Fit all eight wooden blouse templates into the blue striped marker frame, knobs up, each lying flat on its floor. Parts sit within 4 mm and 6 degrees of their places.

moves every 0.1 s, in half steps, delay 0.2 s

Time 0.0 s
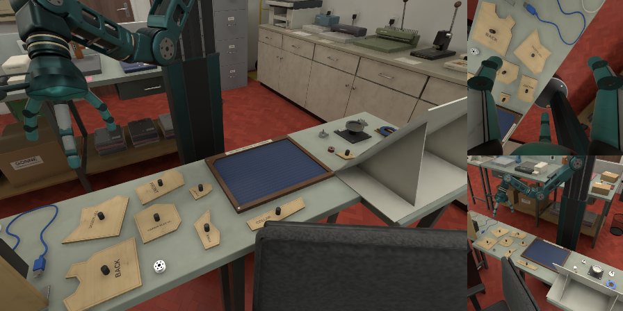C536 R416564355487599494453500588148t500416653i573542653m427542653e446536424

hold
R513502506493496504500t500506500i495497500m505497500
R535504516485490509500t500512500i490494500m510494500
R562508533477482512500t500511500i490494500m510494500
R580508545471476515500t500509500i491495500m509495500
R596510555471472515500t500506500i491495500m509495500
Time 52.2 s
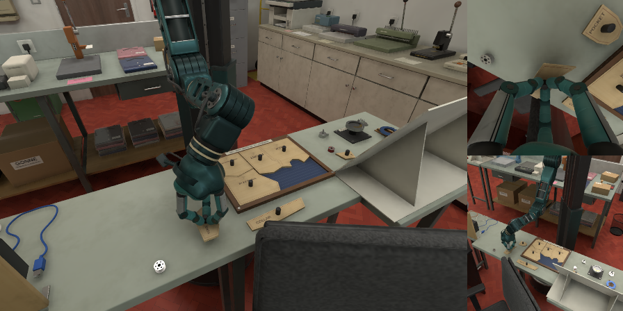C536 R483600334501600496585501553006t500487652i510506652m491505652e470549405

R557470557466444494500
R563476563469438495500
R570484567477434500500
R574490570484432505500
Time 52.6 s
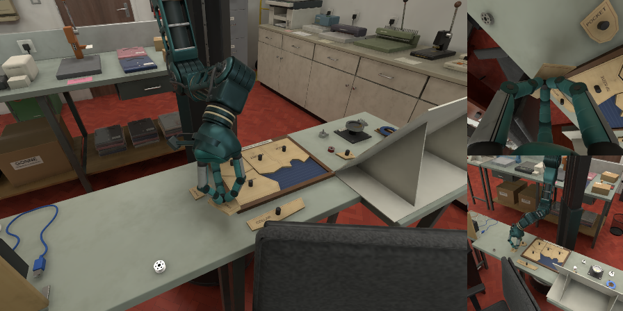C536 R493592343509596475564514575006t500487652i510506652m491505652e465557424

R577496571492432510500
R578504572499432514500
R578512568507434519500
R575516563512436523500
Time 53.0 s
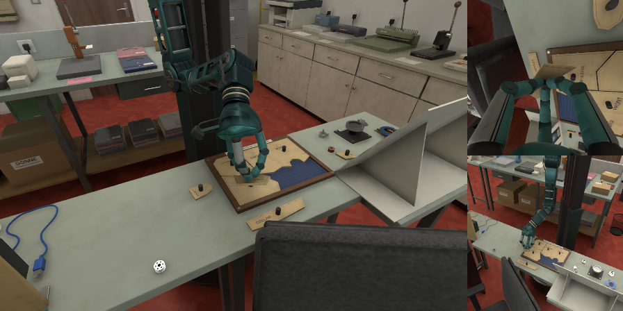C536 R511590359520593471515527595006t500487652i510506652m491505652e458559438

R567522558518442526500
R559528553522446529500
R550530540523454526500
R537532531521466523500
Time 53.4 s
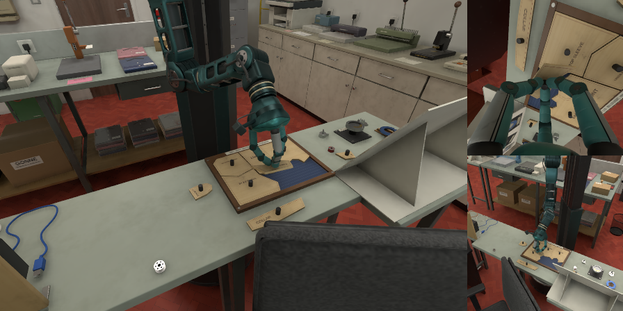C536 R524593371514598485474518595006t500487652i510506652m491505652e462559436

R520534518513480513500
R506534506
R498526501
R497516499
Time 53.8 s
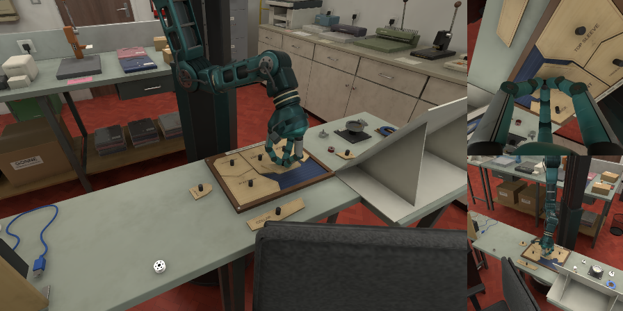C536 R531600378499600500449500586006t500487652i510506652m491505652e470557431

R500508500
hold
hold
hold
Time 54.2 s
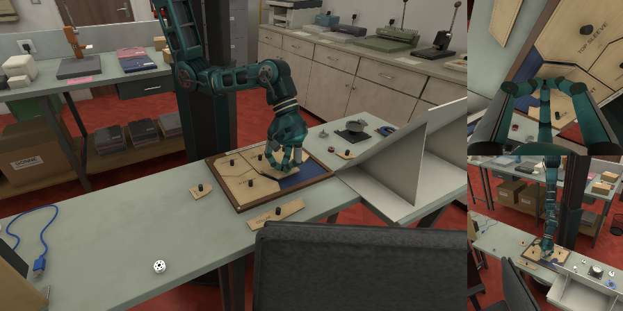C536 R531604378500600500448500586006t500487652i510506652m491505652e469557431

hold
R498504501497498499500
R498508501496496498500
R499510503
